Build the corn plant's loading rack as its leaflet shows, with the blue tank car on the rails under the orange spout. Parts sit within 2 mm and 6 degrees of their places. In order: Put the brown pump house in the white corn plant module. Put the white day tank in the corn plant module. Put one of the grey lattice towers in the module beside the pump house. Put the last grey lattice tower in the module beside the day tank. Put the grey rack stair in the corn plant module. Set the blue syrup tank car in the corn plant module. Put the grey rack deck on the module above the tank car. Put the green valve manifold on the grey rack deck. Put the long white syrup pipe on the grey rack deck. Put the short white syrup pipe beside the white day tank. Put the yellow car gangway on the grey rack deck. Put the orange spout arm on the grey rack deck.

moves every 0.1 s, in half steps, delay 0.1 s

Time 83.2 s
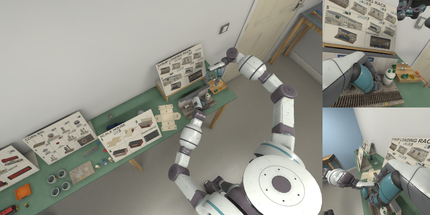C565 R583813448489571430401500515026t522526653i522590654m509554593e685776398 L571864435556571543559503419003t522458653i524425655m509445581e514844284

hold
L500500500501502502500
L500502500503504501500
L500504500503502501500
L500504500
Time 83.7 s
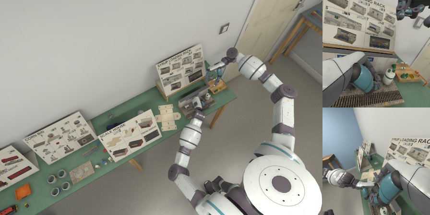C565 R583813448489571430401500515026t522526653i522590654m509554593e685776398 L571864435556571543557504418003t522458653i524425655m509445581e514844284

L502504499
L500504500
L500508500
L500510500
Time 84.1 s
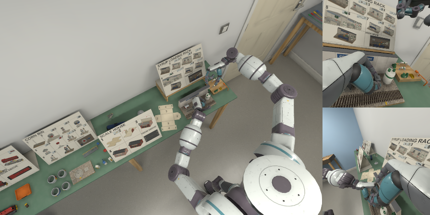C565 R583813448489571430401500515026t522526653i522590654m509554593e685776398 L571865435556571543557504418003t523458653i524425655m509445581e514844283

L500512500t500495499i501505498
L501496502t499494499i501506498
Lm500500499
Lm500500498
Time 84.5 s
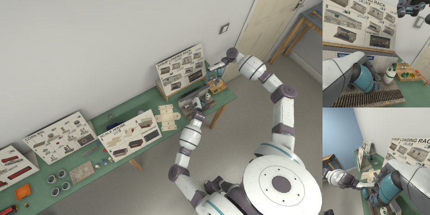C565 R583813448489571430401500515026t522526653i522590654m509554593e685776398 L571865435556571543557504418003t522458653i524425654m509445581e514845283

hold
hold
hold
L498502501
L498504501
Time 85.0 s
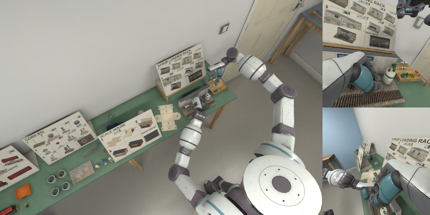C565 R583813448489571430401500515026t522526653i522590654m509554593e685776398 L571865435556571543557504418003t522458653i524425654m509445579e514845283

L500506500
L500508500
L500506500
Lt501492498i501507498
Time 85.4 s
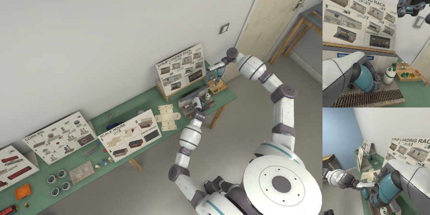C565 R583813448489571430401500515026t522526653i522590654m509554593e685776398 L571866435556571543557504418003t522458653i524425654m509445579e514845283

Lt501491498i501508498
Lt501490497i501509497
Lt501489497i502510497
hold
hold
L500500500
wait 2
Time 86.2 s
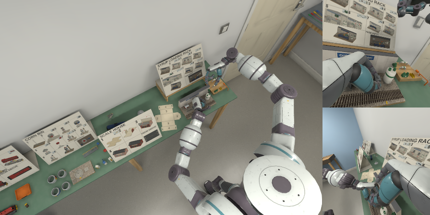C565 R583813448489571430401500515026t522526653i522590654m509554593e685776398 L571866435556571543557504418002t522458653i525426654m509445579e514845283

hold
Lt500493498i500506498
Lt500498500i500501500
Lt500501500i500499500
hold
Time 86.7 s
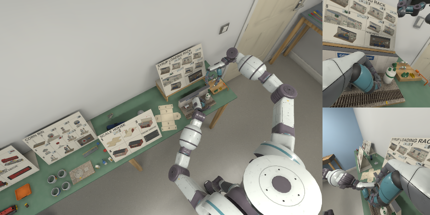C565 R583813448489571430401500515026t522526653i522590654m509554593e685776398 L571866435556571543557504418003t522458653i524425654m509445579e514845283

Lt500501500i500499500
Lt500501500
Lt500504500i500496500
Lt500505500i500495500
Li499496500m500500501
Lt500503500m500501507
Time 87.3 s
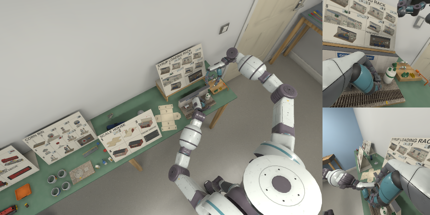C565 R583813448489571430401500515026t522526653i522590654m509554593e685776398 L571866435556571543557504418010t522463653i524421654m509445579e514845283

L497498499m500502509
L490490494t499501500m500501509
L482480487m500502505
L474472482m500500503
